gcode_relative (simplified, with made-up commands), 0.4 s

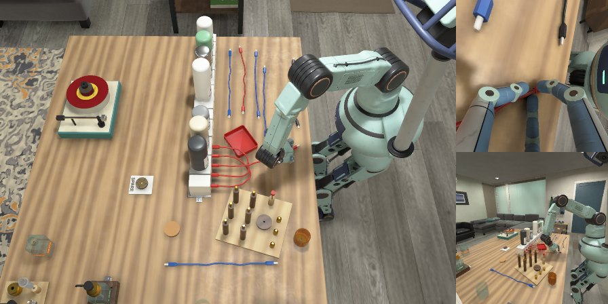R 276 113 18, -39 -54 -75, -92 21 33, 15, tips 0 -14 146, 15 8 147, -13 9 147. Base. Camera 504 965 1469, 1 -50 -87, -100 -1 0

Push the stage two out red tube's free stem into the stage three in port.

G91 G1 X0.0 Y0.1 Z-1.7 A0.0 B0.0 C0.0 S2.5
M100 (thumb) 0.0 5.7 -0.2
M100 (index) -5.5 -3.2 -0.3
M100 (middle) 4.9 -3.0 -0.2
